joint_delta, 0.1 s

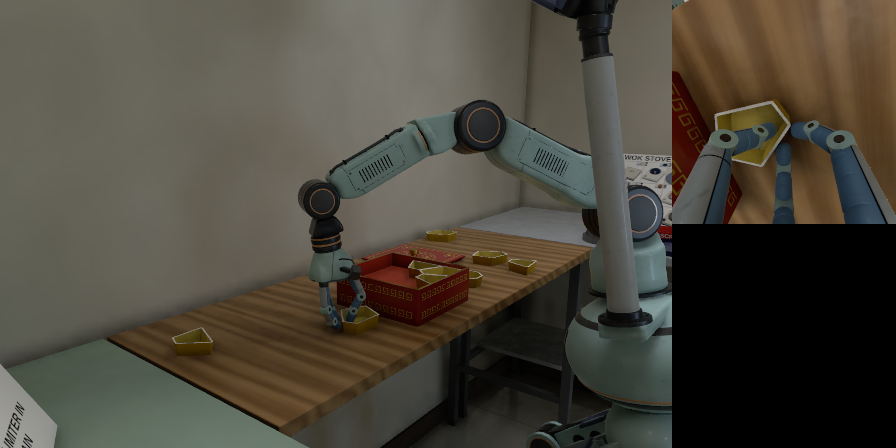R joints -52 49 64 -8 71 11, 343 473 24, -11 -12 -99, 70 69 -17, 20, tips 0 -18 146, 15 9 147, -15 9 146. Torso joints 180. Base. Camera -391 1294 447, 66 -73 -20, -74 -67 0

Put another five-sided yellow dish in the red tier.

R500499501500499500495t500504500i496497500m504498500
